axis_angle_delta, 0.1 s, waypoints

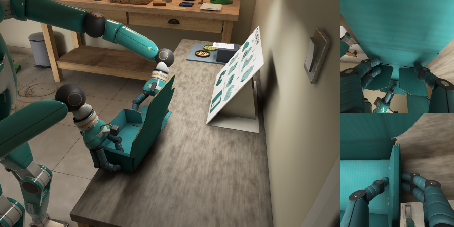R 564 -61 824, 42 5 -91, -5 -100 -8, 24, tips 0 -26 146, 12 16 144, -12 14 142. L 582 177 823, -11 -63 -77, 99 -9 -7, 72, tips 0 45 146, 12 -43 146, -12 -44 147. Base. Camera 837 -563 1383, -18 80 -57, 97 24 2

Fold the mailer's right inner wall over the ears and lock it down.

right position: 0.1 0.3 0.1; rotation: -0.02 0.16 -0.99 1.0; gripper: 2.1; thumb: 0.0 0.1 0.0; index: 0.0 0.0 0.0; middle: 0.0 -0.3 -0.1
left position: 0.1 0.0 -0.2; rotation: 0.25 -0.16 0.96 0.6; gripper: 7.1; thumb: 0.0 0.0 -0.1; index: 0.0 0.0 0.0; middle: 0.0 0.0 0.0
base: 0.1 0.0 0.0
